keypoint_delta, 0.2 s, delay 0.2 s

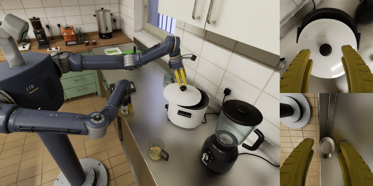R -109 795 801, 0 100 0, 95 0 32, 59. L 264 504 785, 40 91 -8, -21 0 -98, 70. Camera 802, 0 61 79, 100 0 0

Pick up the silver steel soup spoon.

R500500500527500509472501491 L500500500501500504499500495
